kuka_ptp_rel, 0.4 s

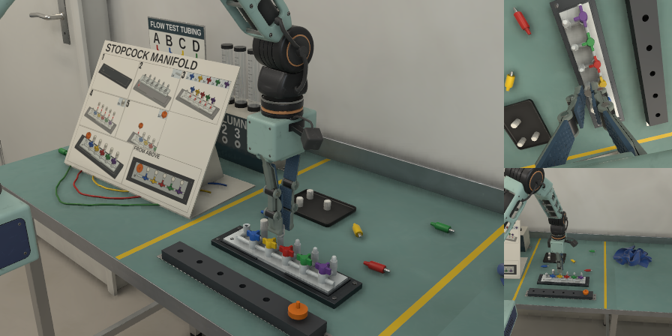R joints 44 38 22 107 -21 39 -96, 454 -215 72, 0 0 -100, -100 6 0, 12. Torso joints 346. Base. Camera -179 -740 520, 67 62 -40, 68 -73 -1

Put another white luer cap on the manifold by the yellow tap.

PTP_REL {A1 -9.27, A2 -1.41, A3 -11.63, A4 0.00, A5 11.15, A6 -1.43, A7 37.82}
GRIP(0.0)
